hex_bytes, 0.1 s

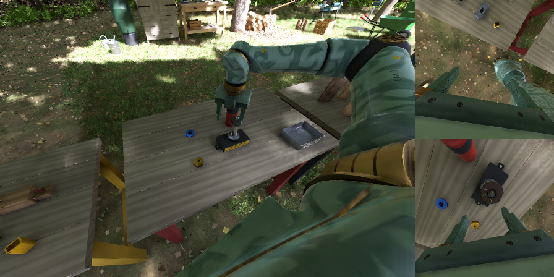R 85 355 413, 0 100 0, 93 0 -37, 73. L -535 87 -150, 0 100 0, 83 0 56, 110. Base. Head -34 49. Camera 533, 0 75 66, 100 0 0

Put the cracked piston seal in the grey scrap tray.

86A8368778007FF831554800800800800800800000800800800800800
